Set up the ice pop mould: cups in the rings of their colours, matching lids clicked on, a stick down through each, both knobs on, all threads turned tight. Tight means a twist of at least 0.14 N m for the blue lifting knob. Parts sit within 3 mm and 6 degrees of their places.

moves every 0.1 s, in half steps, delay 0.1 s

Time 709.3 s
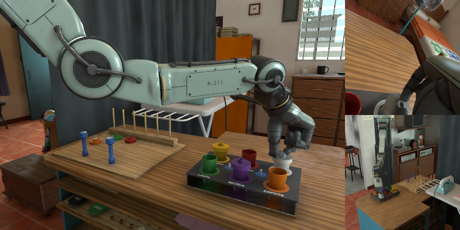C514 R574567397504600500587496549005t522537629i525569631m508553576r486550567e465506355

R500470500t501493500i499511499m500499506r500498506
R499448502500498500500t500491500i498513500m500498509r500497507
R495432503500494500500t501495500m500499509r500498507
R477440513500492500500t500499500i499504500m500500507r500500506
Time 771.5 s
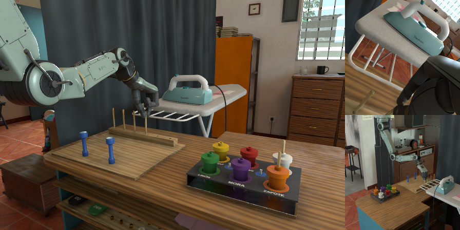C514 R471557490505600505568493573000t520548648i522569650m508552587r486549577e423515381

R500458500t501505499i501495499m500500496r500500497
R501450498t500504499m500500496r500500497
R507450492500502500500i500496499m500500496r500501497
R515456480499504502500r500501497
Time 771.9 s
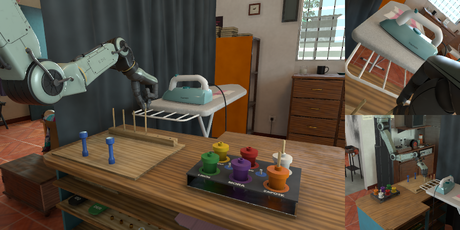C514 R471548490505600506568492573000t520547648i522569650m508552582r486549573e423514383

R528468459497506501500m500501498r500501498
R546482437498506499500t501504499
R561486415500506500500i501497499
R570484401500508500500r500500501
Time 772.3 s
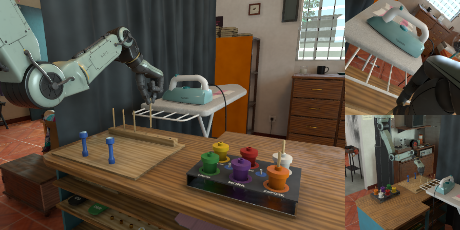C514 R479542479505600505571493570000t520547649i522569650m508553580r486550571e425516379

R574484396500508500500
R574484396498508499500
R574482396498508499500
R574482396498508499500
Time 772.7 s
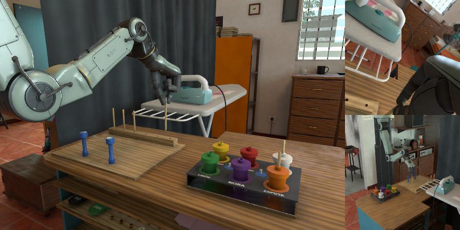C514 R495538456505600505575493566000t520547649i522569650m508553580r486550572e427519368

R576484396498510499500
R576484394497510501500t501503499m500500501
R576482394498508499500
R574482396498508499500
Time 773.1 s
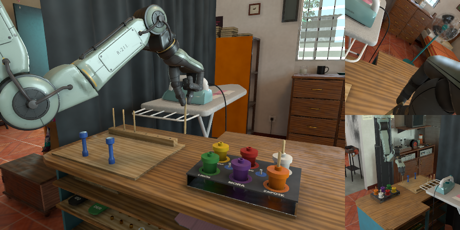C514 R512534433505600505579493561000t520547649i522569650m508553580r486550572e430521360

R573482398500508500500
R574482396500508500500
R574482396498510499500
R572484399498510499500i500497499
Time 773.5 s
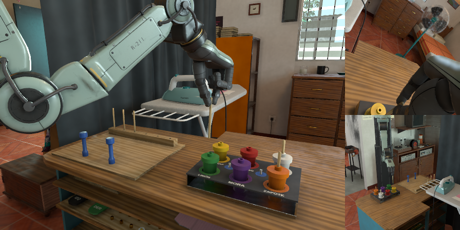C514 R528530409505600505582493556000t520547649i522569650m508553581r486550572e436520354

R562486413498508499500
R550492430498506499500
R534508452498504499500
R519526473498504499500
